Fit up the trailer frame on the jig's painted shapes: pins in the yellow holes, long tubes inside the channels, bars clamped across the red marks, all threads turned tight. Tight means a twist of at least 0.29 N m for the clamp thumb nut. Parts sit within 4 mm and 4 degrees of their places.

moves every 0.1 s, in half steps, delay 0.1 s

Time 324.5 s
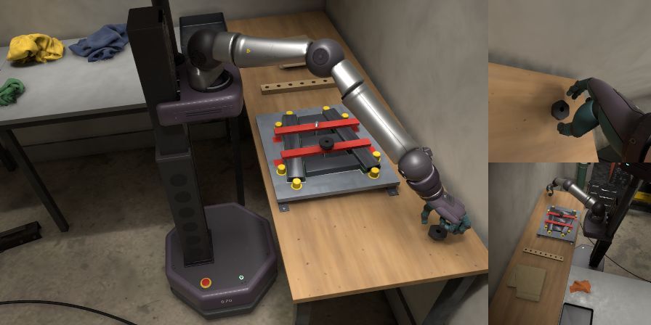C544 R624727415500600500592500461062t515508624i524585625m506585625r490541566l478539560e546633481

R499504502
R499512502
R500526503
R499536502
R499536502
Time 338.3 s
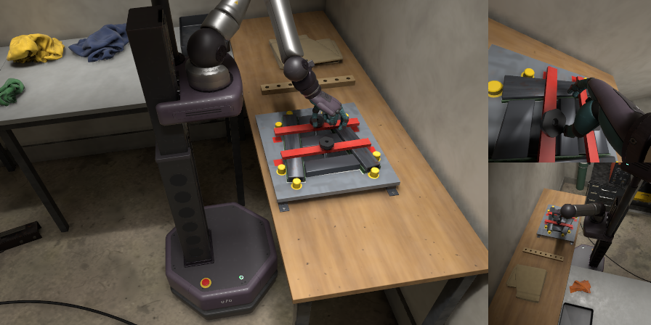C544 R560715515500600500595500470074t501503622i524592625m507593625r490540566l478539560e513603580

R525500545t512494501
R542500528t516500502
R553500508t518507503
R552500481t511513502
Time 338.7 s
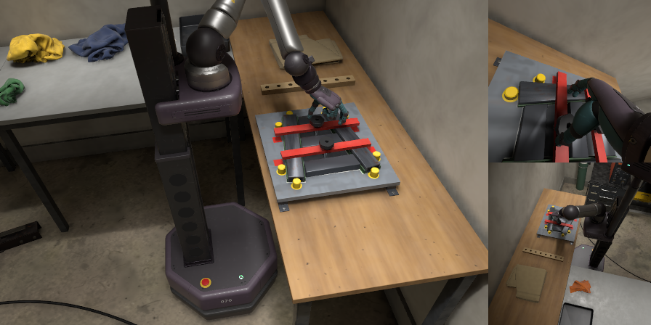C544 R563715523500600500596500471091t515486622i524592625m507593625r490540566l478539560e508601582

R544500463t502515502
R541500464t497511501
R536500463t493508501e539502472
R518500450t491505501e541508469
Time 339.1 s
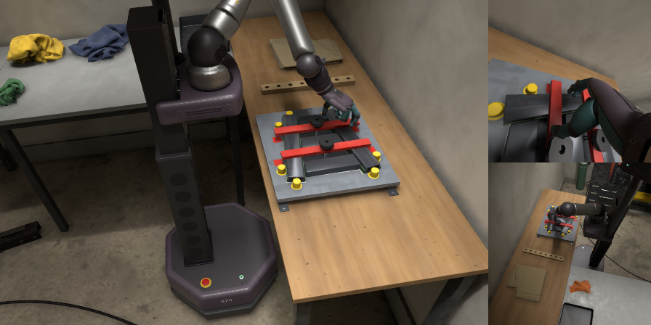C544 R572715518500600500595500470077t523501624i524592625m507593625r490540566l478539560e514601578

R491498435t494500500e540514474
R449498436t495498500e527522486
R418498455e506524508
R400500495e476520532
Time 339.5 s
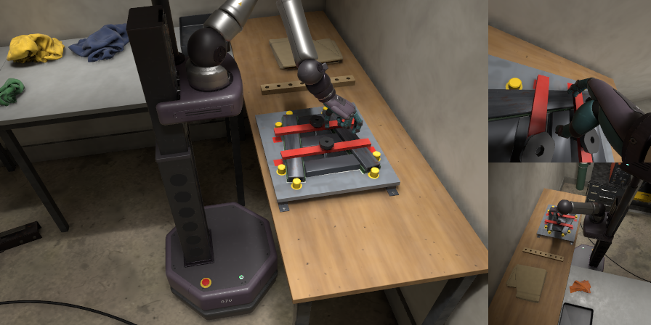C544 R570715509500600500595500470076t516502624i524593625m507593625r490540566l478539560e521602573

R405500535e445508550
R428500573e412498565
R455500585e397502570
R479498563e421504551
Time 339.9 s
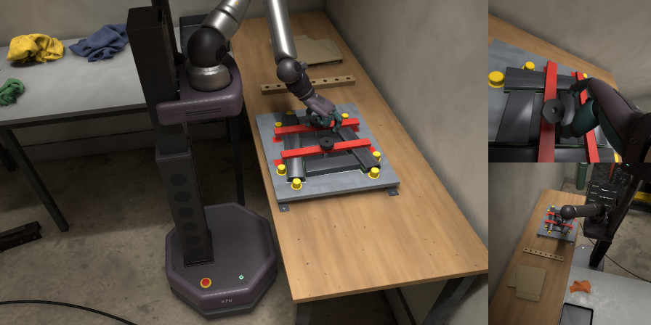C544 R556715513500600500595500470076t515501624i524592625m507593625r490540566l478539560e513604581

Re459504523
R499500504
hold
hold
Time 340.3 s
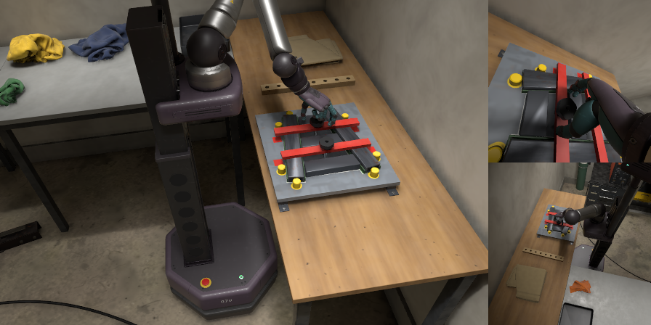C544 R553715521500600500595500470076t515501624i524592625m507593625r490540566l478539560e503605588

R498498499500464500500t500506500i500494500m500495500
R498498499500428500500e559554489
R498500496500400500500t500506500m500495500
R498500499501392498500t500501500i500499500m500499500
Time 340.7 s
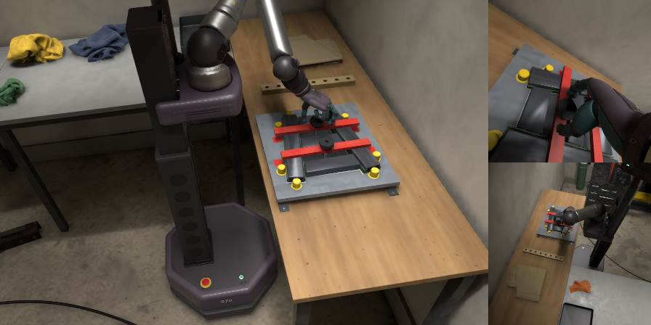C544 R554715521500600499600500495067t515506624i524587625m507588625r490540566l478539560e507609587

R498500499503390500500t500509500i500495500m500496500r500500499l501500499
R497498497503390500500t500502500i500497500r500500501l501500500
R497498497502390501500t500510500i500495500m500495500r500500499l500500499
R495498496502392501500t500498500i500501500m500499500r500500501l500500501
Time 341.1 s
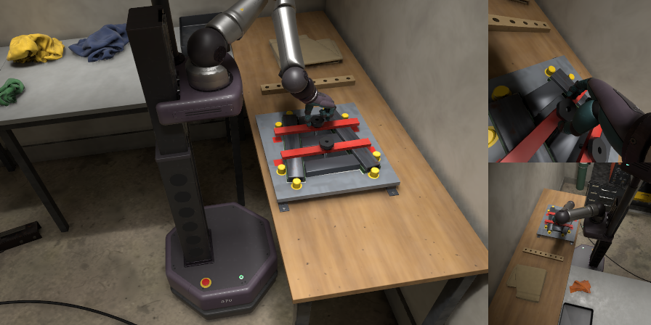C544 R554715522500600499583500556058t515511624i524584625m507585625r490540566l479539559e523621581

R497498497502392501500i500501500e548554462
R497498497502392501500e542520457
R498500496502390501500e537484453
R498498496503398500500e530454452
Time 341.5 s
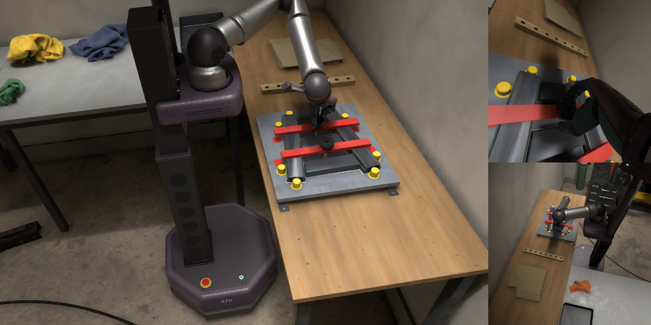C544 R553715522500600499532501595059t515510624i524584625m507584625r490540566l479539560e532629574

R498498496503428500500e518460466
R500498497501462498500
R498498499500488500500
Rt500506500i500494500m500494500
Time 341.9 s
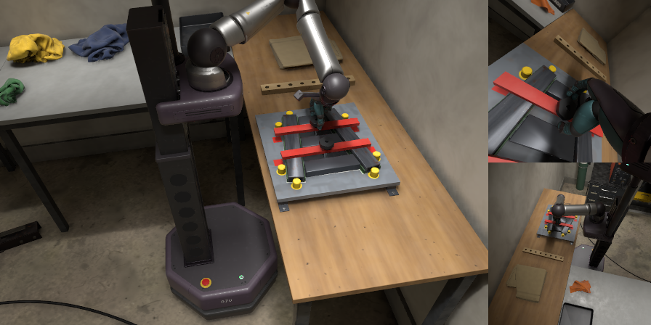C544 R554715521500600500492500600059t515510624i524584625m507584625r490540566l479539560e536623567

Rt500512500i500488500m500488500
Rt500512500i500488500m500488500
Rt500507500i500489500m500490500
Rt501511498i499497499m500497498r500500499l500500499
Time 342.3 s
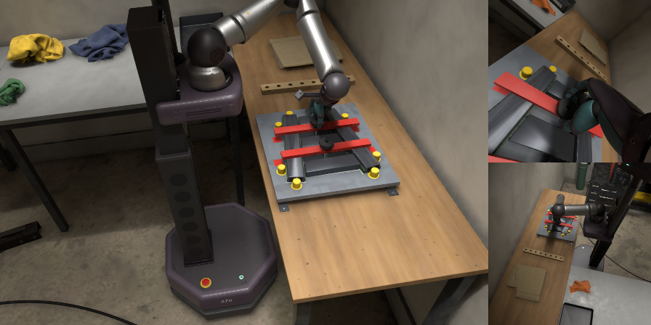C544 R553715522500600500492500600044t515516625i524575626m507575626r490540566l479539560e536622567

Rt502528493i498489498m499489496r500500497l500500497
Rt504544484i497482494m499482492l501500497
Ri498480495m499481493r500500497
Rt505545483i498476494m500477492r500500497l501501497
Ri498476494
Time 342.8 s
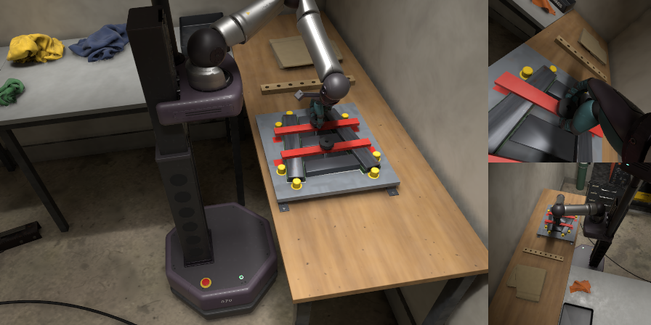C544 R553715521500600500492500600041t515518624i524575625m506575625r490540563l479539557e536623567

Rr500500497
Rt504544483i497478494m499478492r500500497l500500498
Rt504542484i496479494m499480493l500500498
Rt504540486i496480495r500501497l500500498
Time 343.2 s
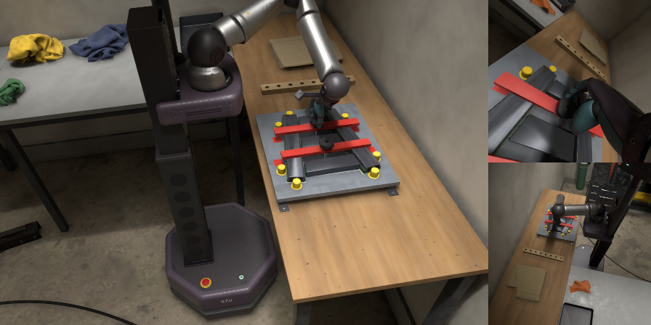C544 R554715521500600500492500600041t515518624i525574625m507574625r490540560l479540554e536623567

R498500499500504500500t504539487i497481495m499481494l500501498
R498500499500524500500t504538487m499482494
R498500499500546500500r499501499
R498500499501564498500e495476496
